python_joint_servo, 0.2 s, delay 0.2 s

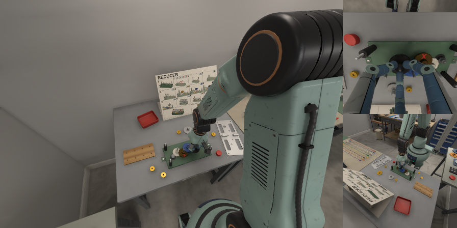R joints -2 23 132 0 21 -66, 350 15 67, -1 0 -100, 37 93 0, 15, tips 0 -14 147, 14 8 146, -14 8 147. Torso joints 315. Base. Camera 46 197 715, 65 -11 -76, -17 -99 0
arm.servo_j([-0.040, 0.396, 2.312, 0.000, 0.359, -1.149])
arm.gripper.move(0.015)
arm.move_thumb(0.000, -0.014, 0.147)
arm.move_index(0.014, 0.008, 0.146)
arm.move_middle(-0.014, 0.008, 0.147)
torso.move(0.315)
base.move(0.000, 0.000, 0.000)

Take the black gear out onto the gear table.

arm.servo_j([-0.041, 0.325, 2.307, 0.001, 0.435, -1.149])
arm.gripper.move(0.000)
arm.move_thumb(0.000, -0.004, 0.142)
arm.move_index(0.003, 0.001, 0.141)
arm.move_middle(-0.001, 0.001, 0.140)
